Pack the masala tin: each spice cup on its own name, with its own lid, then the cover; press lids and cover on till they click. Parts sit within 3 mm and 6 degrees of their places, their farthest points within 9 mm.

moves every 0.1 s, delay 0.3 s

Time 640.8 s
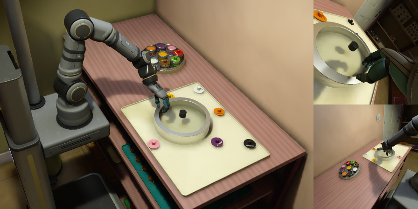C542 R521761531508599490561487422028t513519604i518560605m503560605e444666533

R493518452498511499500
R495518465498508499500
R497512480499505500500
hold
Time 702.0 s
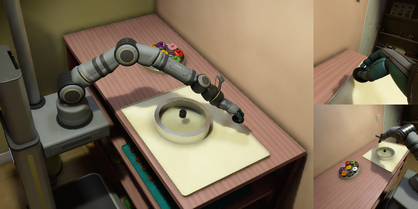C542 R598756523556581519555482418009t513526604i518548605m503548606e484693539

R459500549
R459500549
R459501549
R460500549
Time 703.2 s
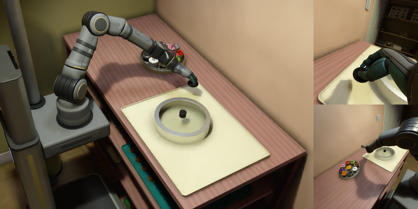C542 R556756578556581519554482418009t513526604i518548605m503548606e454681563

R460500548
R460500549
R460501549
R461500549
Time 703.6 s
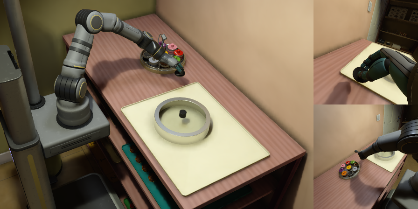C542 R542756596556581519554482418010t513526605i517548605m504548606e447682567

R461500548
R461500548
R460501548
R462502547
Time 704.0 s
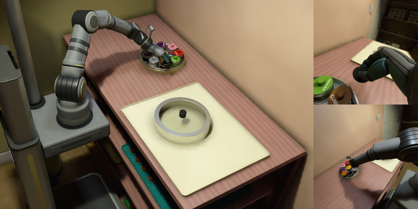C542 R528756615556581519554482418010t513526605i517548605m504548606e443686573

R464504544
R471506535
R478508526
R488506514
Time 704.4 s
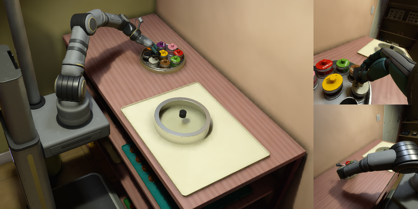C542 R514757633556581519554482418010t513526605i517548605m504548606e440694580

hold
hold
R501500500
hold
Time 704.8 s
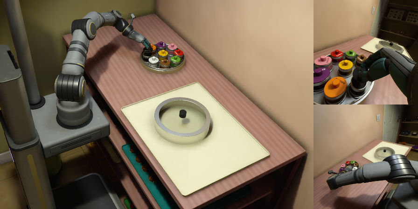C542 R505759644556581519554482418010t513526605i517548605m504548606e438703585

hold
R502506499
R503512498
R503515498
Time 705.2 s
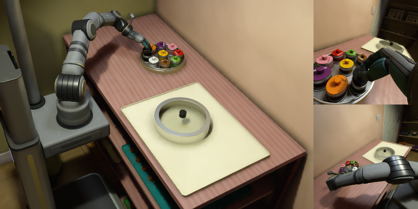C542 R505759644556581519554482418010t513526605i517548605m504548606e438704585

R502514499
R501513499
R501513500
R501513499
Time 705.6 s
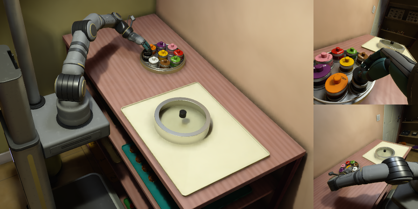C542 R506763644556581519554482418010t513526605i517548605m504548606e438705586

R500516499
R501516500t499510497i500494498
Rt500511497m499496499
R501509500t500511497i500493498m499495499
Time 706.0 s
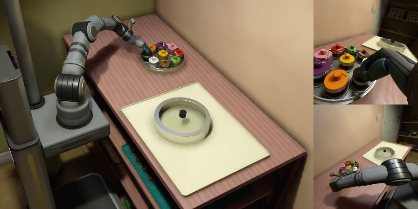C542 R506766644556580520554482418010t513526605i517549605m504548605e439707586

R501503500
R501498499
R501495499
R501495499
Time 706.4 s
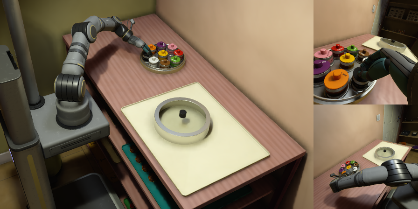C542 R506766644557580520554482418009t514526604i518548605m504549604e439707587

Rt501510497i499495498
Rt501508498i499496499m501497499
hold
hold
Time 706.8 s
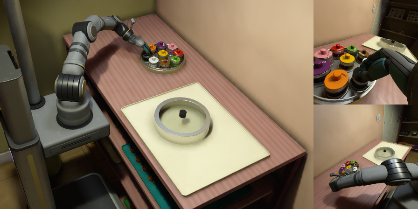C542 R506766644555581519555482418009t513526604i518548605m503548605e439706586

Rt500508498i500495498m500496498
hold
R501499499
hold
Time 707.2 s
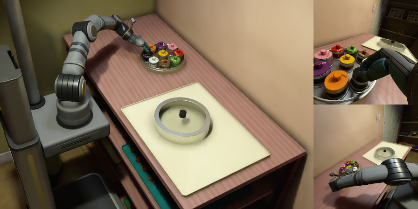C542 R506765644555581519554482418010t513526605i518549606m504548606e439706586

hold
R501501499
R500503499t500506498i499497499m500497499
R500504499t500502500i500499500m500499500
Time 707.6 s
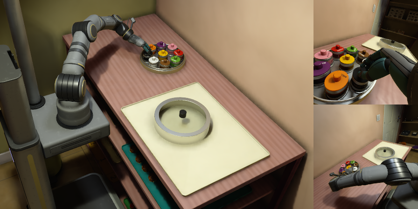C542 R506765644555581519554482418009t513526605i518548605m503548605e439706586

R500504499t500499500i500501500m500501500
Rt500499500i500501500m500502500
R501500499t500498500i500502500m500503500
R501490497500500501500t500498500i500502500m500503500
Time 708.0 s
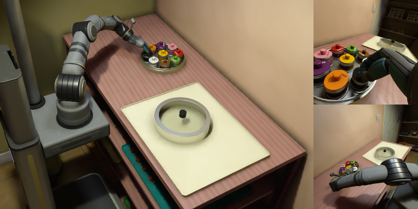C542 R506766644556581519554482418010t513525605i518549605m503548606e439706586

R503479493499499502500i500502500
R509471479499498504500t500494500i500508500m500509500
R516472463498498506500t500489500i500513500m500514500e505454474
R521479449497497507500t499489500i500514500m500514500e507450467
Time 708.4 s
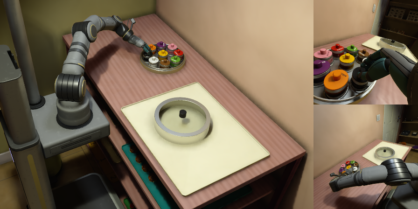C542 R506765644555581519555482418015t513523605i518551605m503551605e439706586

R523487443496496508500t499494500
R523493440496496509500
R524496440496496509500m500501500
R525498439496497509500
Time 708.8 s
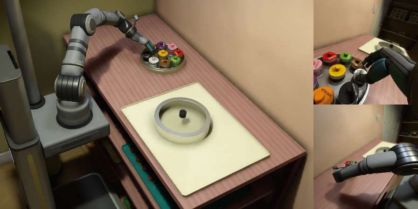C542 R510756633550585519558484420036t513514605i518563606m503563605e439691578

R525499439495496509500
R525499439495496509500
R525499440495496508500
R525499440495496508500
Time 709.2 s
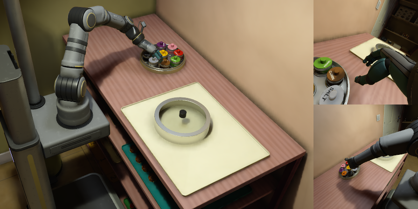C542 R517755611539590518564488424043t512512605i518567605m503567605e442678565

R525499440495496508500
R524499440495496508500
R524499440495496508500
R525500440495495508500
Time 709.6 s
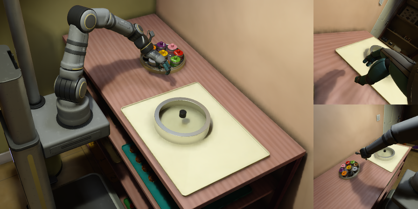C542 R525755589528595514569490428043t512512605i518567605m503567605e444672553

R525500440495495508500
R525500441495495508500
R524501441494496508500
R524503442494496507500
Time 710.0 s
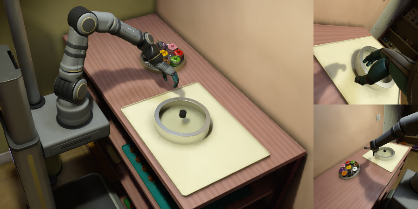C542 R533755567517598510573494432043t512512605i518567605m503567605e446669544

R523505445494495507500
R519506454495496506500
R515506465496497504500
R509505480498498502500
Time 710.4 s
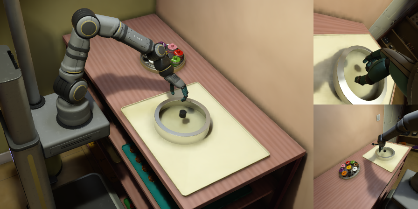C542 R540755545507600505578498437043t512512605i518567605m503567605e450669540

R504502491
hold
hold
hold
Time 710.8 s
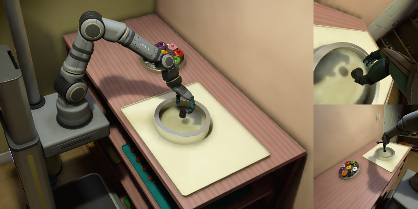C542 R545757531500600500580500440043t512512605i518567605m503567605e455670539

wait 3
R500501500
hold
hold
R501500500
hold
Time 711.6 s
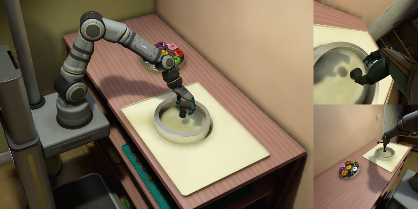C542 R545757530501600500581500441043t512512605i518567605m503567605e455670539

hold
R499510500
R498520501500500501500t500503500i500497500m500497500
R499522501t500506500i500495500m500495500
R500517500i500495500m500495500
R500509499t500505500i500494500m500495500
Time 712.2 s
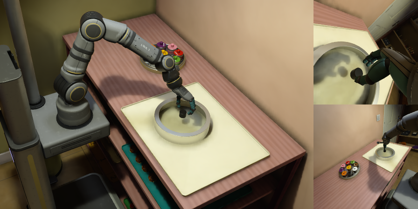C542 R545758530501600500581500441043t512512605i518567605m503567605e456670539

Rt500505500i500494500m500495500
Rt500501500i500494500m500495500
Rt500500499i500494500m500495500
R501500500i500494500m500495500
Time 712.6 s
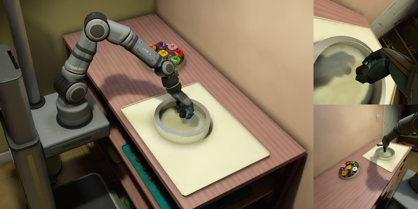C542 R545765531500600500581500441032t513517605i518561606m503561605e458672542

Ri499499500m500495500
Rt500505500i499496499m500499500
Rt501514497i499491497m500498498
Rt502521495i499486495m500495497
R500499500
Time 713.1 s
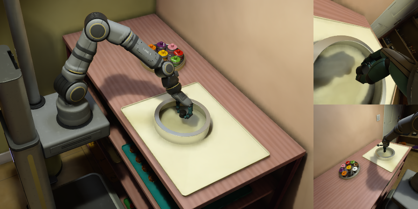C542 R545765531500600500581500441026t513516604i518555606m503555606e459672542

R500492500t502520495i500486496m501493498
R500482501i500486495
R499469506500497500500t502521494i499485495
R497460514500495500500t502522493m500492497
R495458528500492500500
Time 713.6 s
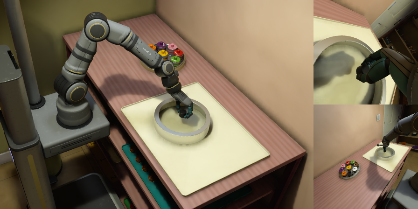C542 R545764531500600500581500441023t513519604i518554606m503555605e458672542

R492463541500490500500
R490473552500488500500
R489482557500488500500
R488490559500487500500
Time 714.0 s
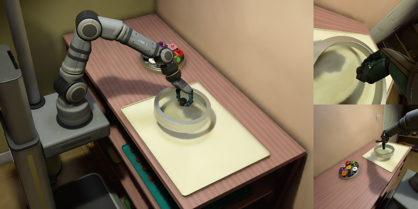C542 R544751537500600500584500446022t513519604i517554606m503555605e452669537

R488495560500487500500
R488498560500487500500
R488499560500488500500
R488499561501487500500
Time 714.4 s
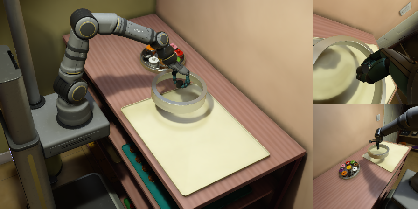C542 R540745558500600499592500460022t513519604i517554606m503555605e448668538

R487499561501487500500
R488499560500487500500
R488499560500488500500
R488500561500487501500
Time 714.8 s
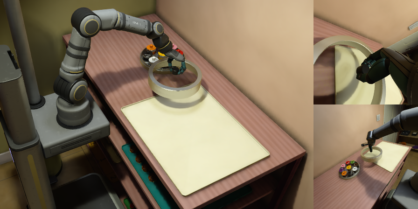C542 R537744580500600499597500475022t513519604i517554606m503555605e449669543

R488500560501487501500
R488499560501487500500
R488499560501487500500
R487500560500487500500
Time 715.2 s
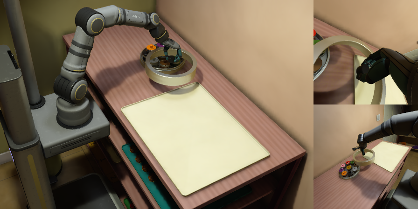C542 R533745603500600499600500491022t513519604i517554606m503555605e451673551

R488501560501488500500t501522494
R488502558501488500500
R489504554501488500500
R491505545501490500500
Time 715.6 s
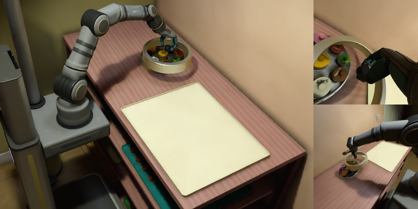C542 R529745625499600499600501507022t513519604i517554606m503555605e455679560

R493505534501493500500
R496503519501496499500
R499501508
R501499501500499500500
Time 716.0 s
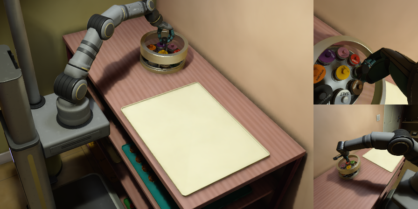C542 R526747644499600499598501521023t512519605i517554606m503555605e458689570

R501498499
hold
R501500499
R502507499
